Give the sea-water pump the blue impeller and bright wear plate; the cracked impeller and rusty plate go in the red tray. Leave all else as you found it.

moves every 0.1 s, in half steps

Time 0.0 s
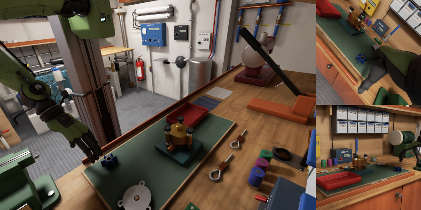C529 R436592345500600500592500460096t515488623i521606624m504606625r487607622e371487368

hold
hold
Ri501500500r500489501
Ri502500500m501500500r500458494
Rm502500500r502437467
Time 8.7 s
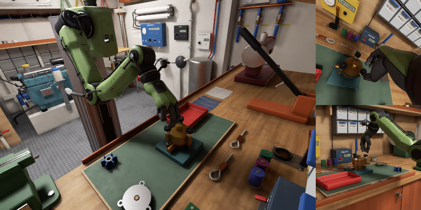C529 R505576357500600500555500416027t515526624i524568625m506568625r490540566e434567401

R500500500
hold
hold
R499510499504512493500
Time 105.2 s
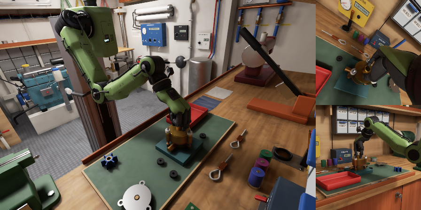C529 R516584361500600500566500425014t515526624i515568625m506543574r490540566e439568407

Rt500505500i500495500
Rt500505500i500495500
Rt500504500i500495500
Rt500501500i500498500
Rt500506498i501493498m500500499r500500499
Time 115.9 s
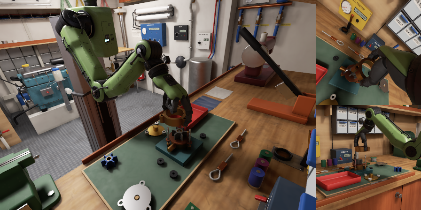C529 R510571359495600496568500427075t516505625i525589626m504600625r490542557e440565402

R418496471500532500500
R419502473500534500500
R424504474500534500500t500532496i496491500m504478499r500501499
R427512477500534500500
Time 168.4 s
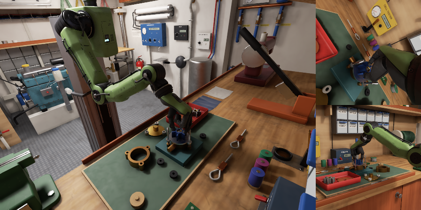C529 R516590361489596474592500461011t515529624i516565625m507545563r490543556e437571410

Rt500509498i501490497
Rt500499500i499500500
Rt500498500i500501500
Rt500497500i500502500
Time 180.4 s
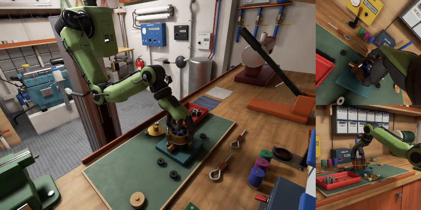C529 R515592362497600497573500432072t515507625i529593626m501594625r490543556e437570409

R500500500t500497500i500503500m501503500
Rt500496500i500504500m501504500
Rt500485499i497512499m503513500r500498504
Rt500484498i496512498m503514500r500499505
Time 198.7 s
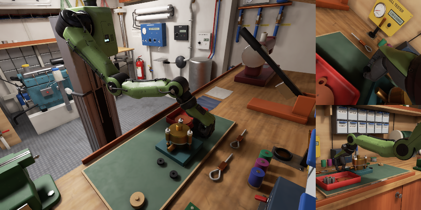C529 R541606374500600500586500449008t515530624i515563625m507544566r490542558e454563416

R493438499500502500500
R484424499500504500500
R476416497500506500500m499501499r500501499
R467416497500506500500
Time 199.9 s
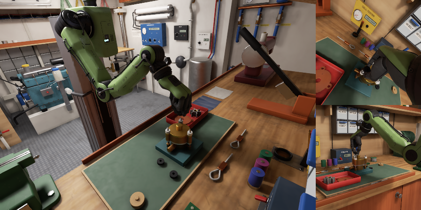C529 R518576372500600500575500434008t514530624i515563625m506544563r490543555e443568411

hold
R500502500
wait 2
R500500500500500500500
hold
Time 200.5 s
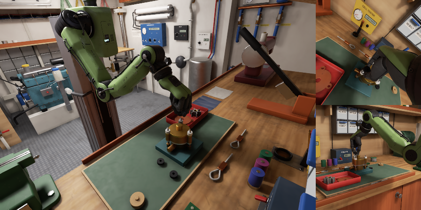C529 R518577372500600500575500434008t514530624i515563625m506544563r490543555e443568411

R500506500
R501516499
R501524499
R501522499
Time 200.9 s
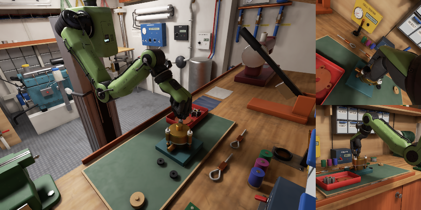C529 R518580371500600500575500434008t515530624i515563625m506544563r490543555e442569412

R500516500
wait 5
Rt502510497i502490497
Rt500499500i500499500
R499500501t500498500i500501500
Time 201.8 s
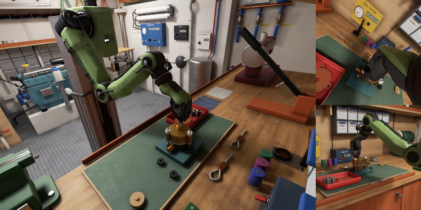C529 R518582371500600500575500434010t515529624i515564626m506544563r490543555e441570412

R500498497t500498500i500502500
R499496480500506500500
R503494464500510500500
R522494493500496500500
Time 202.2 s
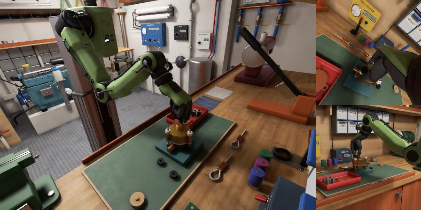C529 R518581368500600500573500431015t514524624i515565626m506544563r490543555e442568410

R537498534500482500500
R515500554499482499500t503506499
R482498546t507510499
R453500504500510500500i500501500m500500502r500499502
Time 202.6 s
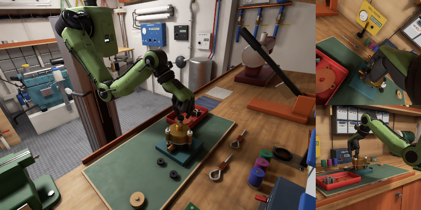C529 R520581376500600499579500439013t514527624i515566626m506544563r490543555e442570414

R451500461500524500500t501501500m500497504r500499505
R482502443501520501500t500499501i499498499m500500506r500499505
R519502455501508501500i499491498m500500505r500499504
R547498499500490500500t500499500i500497499m500500502r500498504
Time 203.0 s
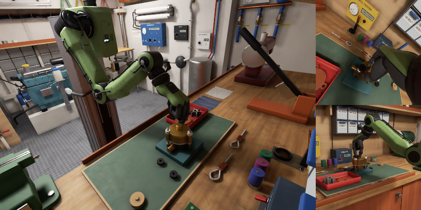C529 R517581367500600500572500430012t515528624i515567625m506543568r490542561e441569409

R550500540499478501500i500499500m500500502r500499504
R517500556499482499500m500500502
R481498545t511508500m500500502
R452502502500510500500t504505500m500500502
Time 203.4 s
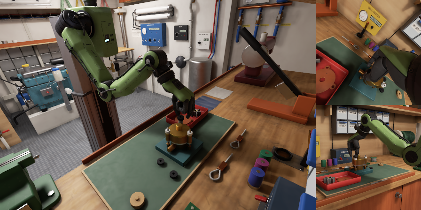C529 R520581376500600500579500438013t515526624i515567625m506543571r490541565e442570414

R451500461500522500500t501501500m500500502r500500501
R483502444501520501500t499500500m500500502
R518502457501508501500t499499500i500491499m500501502
R545498498500490500500i500497499
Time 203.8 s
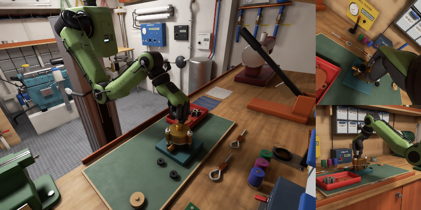C529 R517581367500600500572500430012t516528624i515567625m506543573r490541565e441569410

R549500539499478501500i499500500
R517500556500482500500
R479500543t509508500i500501500
R453502501500510500500
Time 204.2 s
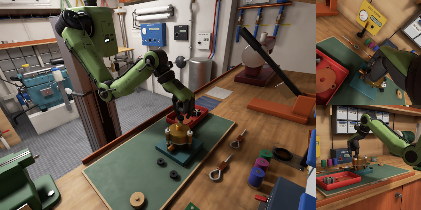C529 R520581376500600500579500438014t515526624i515567625m506544574r490541565e442570414

R451500461500522500500t500501500
R482502446500520500500
R519502455500508500500i499491499
R548498498500490500500i500497500
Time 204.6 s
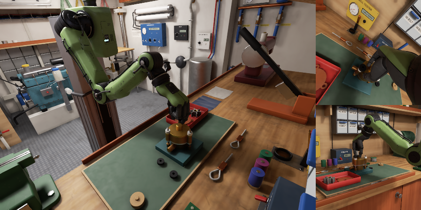C529 R517581367500600500572500430013t515527624i515567625m506544574r490541565e440569410

R550498540499478501500i500499500
R517498556500482500500
R479498543t510509500
R450502501500510500500
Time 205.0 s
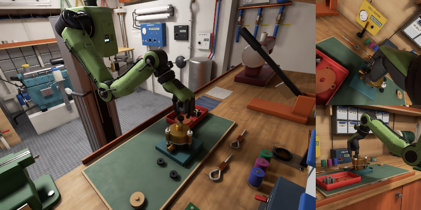C529 R520581376500600500579500438014t515526625i515566625m506544574r490541565e443570414

R449502461500522500500t501501500
R482502446500520500500t499499500
R519502455500508500500i499491499
R548498498500490500500i499497500
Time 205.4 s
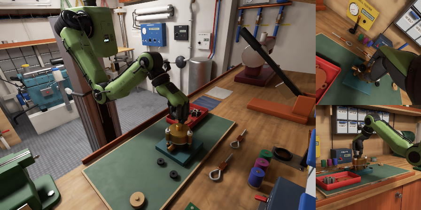C529 R517581367501600500572500430013t515527625i515567625m506544574r490541565e440569410

R550500540499478501500i500499500
R517500556500482500500
R479498543t510508500i500501500
R452502502500510500500t504505499
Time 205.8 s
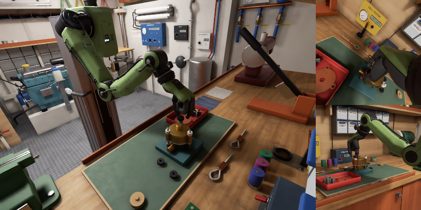C529 R520581376500600500579500438014t515526625i515566626m506544574r490541565e442570414

R450500466500522500500t501502500
R483502465500512500500t499500500
R515502489501498501500i500490498
R526498504500494500500i500494499
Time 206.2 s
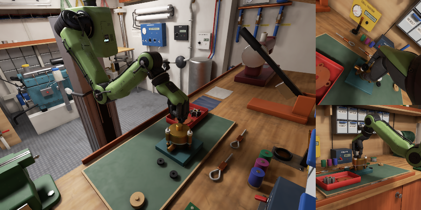C529 R516581371500600500574500433013t515527625i515568626m506544574r490541565e440570412

Ri500495499
hold
hold
Ri500499500
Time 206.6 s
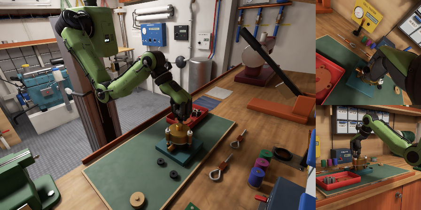C529 R518581371500600500575500434012t515527625i515565625m506544574r490541565e441570412

hold
R500502503
R500502503
Ri500500499
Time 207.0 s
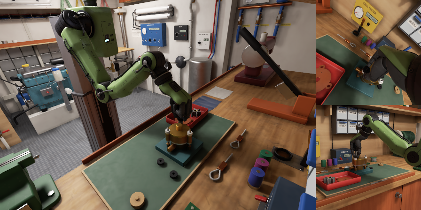C529 R518581371500600500575500434012t515527625i515565625m506544574r490541565e441570412

hold
hold
Ri500500501
R499498489500502500500
R499498469500510500500
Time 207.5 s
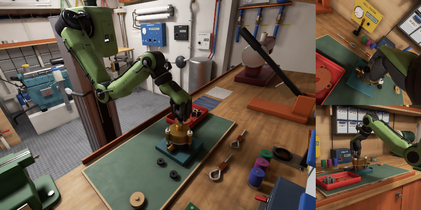C529 R518581371500600500575500434013t515527625i515566625m506544574r490541565e441570412

R510500477500504500500
R533500514500488500500i500501500
R529500545500480500500t501504499
R498500552500486500500t506508499
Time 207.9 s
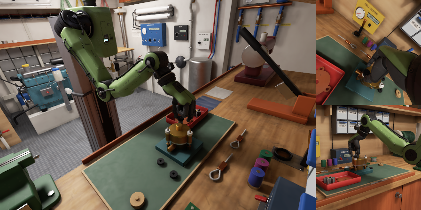C529 R521581372500600500578500437019t511521625i515567626m506544574r490541565e444569413

R466500526500500500500t506509499
R447500481500518500500t501502500
R464500451500522500500
R500502446501514501500t499498500i499491498
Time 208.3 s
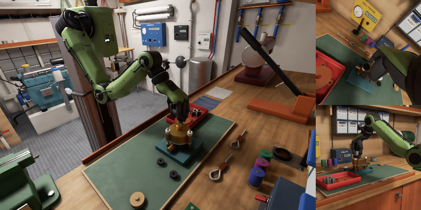C529 R515581371500600500573500432014t516528624i515572626m506544574r490541565e438571411

R536500476500498500500i500493499
R555498520500482500500i500498500
R535500551500478500500
R497500554t508506500i500501500
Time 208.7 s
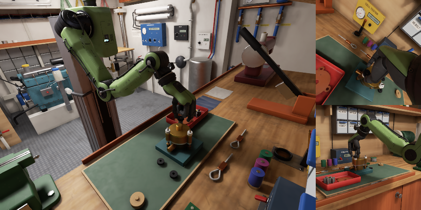C529 R522581372500600500578501437019t511521625i515566626m506544574r490541565e444568413

R463500523499502499500t506508500
R447500479500518500500t501502500
R466500451500522500500
R500504446t499499500i499491499
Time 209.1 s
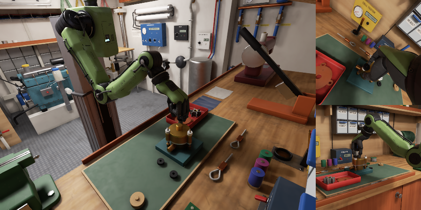C529 R516581373500600500574499433016t516528624i516574626m506544574r490541565e439571411

R536500476500498500500
R553498522500482500500i500498500
R535500551500480500500
R497500554499486499500t508506500i500501500
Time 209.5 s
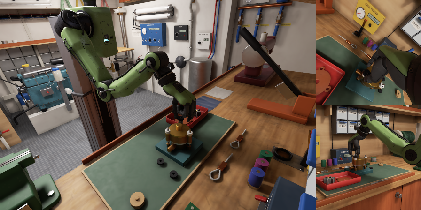C529 R522581372500600500578500437019t511521625i515566626m506544574r490541565e444569413

R463500523500502500500t506508499
R447500479500518500500t501502500
R465500449500522500500
R499502445501514501500i499492498
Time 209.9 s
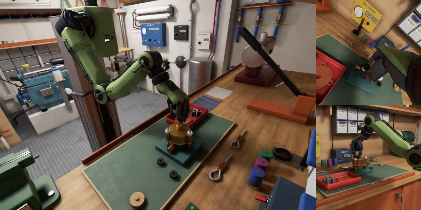C529 R515582371500600500573500432015t516527625i515572626m506544574r490541565e438571411

R536500476500498500500i499493499
R553498522500482500500i499498500
R535500551500480500500
R497500554499488499500i500501500
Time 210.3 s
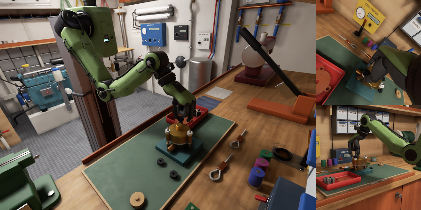C529 R522581372500600500578500437019t511521625i515566626m506544574r490541565e444569413

R463500523499502499500t506508499
R447500479500518500500t501502500
R465500452500522500500
R497504446t499499500i499491499
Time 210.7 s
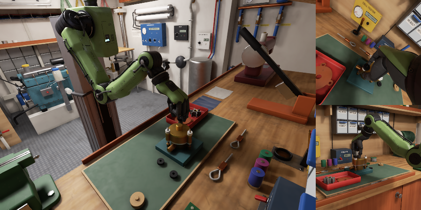C529 R515582371500600500573500432015t516528625i515572626m506544574r490541565e438571412

R532500477500498500500i500493499
R552498523500484500500i500498500
R536500549500480500500
R501498550500486500500i500501500
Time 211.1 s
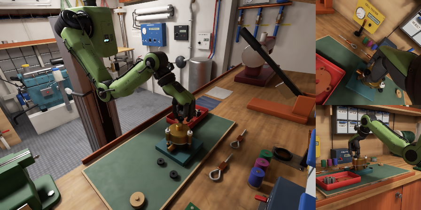C529 R522582373500600500578500437018t511522625i515566626m506544574r490541565e444569413

R467500519500502500500t505506499
R449500476500518500500t501502500
R466500463500518500500
R498502479500504503500i499493499
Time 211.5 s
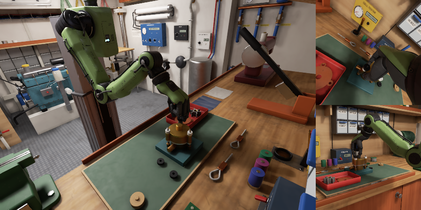C529 R516582372500600500574500432015t515527625i515572626m506544574r490541565e439571412

R520500499500494500500i500492499
R519498506i500495499
Ri500496499
hold
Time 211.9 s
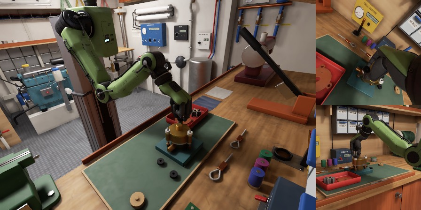C529 R518582372500600500575500434012t515527625i515566625m506544574r490541565e441570412

hold
Ri500498499
R500496503t500497500i500501500
R500478503i500502500
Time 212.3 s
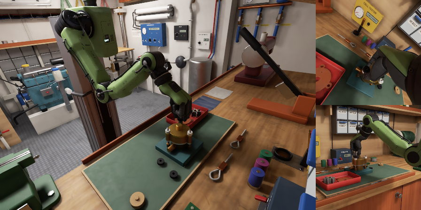C529 R518582372500600500575500434013t515527625i515566625m506544574r490541565e441570412

R498460496500502500500i500502500
R492462474500510500500i500502500
R486478447500518500500
R478494423500528500500
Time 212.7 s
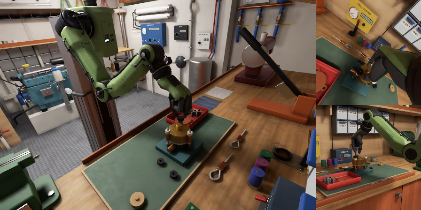C529 R517575367500600500571500429016t515525625i515568625m506544574r490541565e442567408

R473502408500532500500i500501500
R470508400500534500500
R470514400500532500500
R472536412500526500500
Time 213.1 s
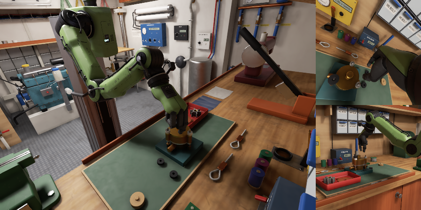C529 R511577347500600500552500415017t515525625i515569625m506544574r490541565e439561397

R475560426499520499500
R479580440499514499500
R482586448499508499500
R485578460500504500500
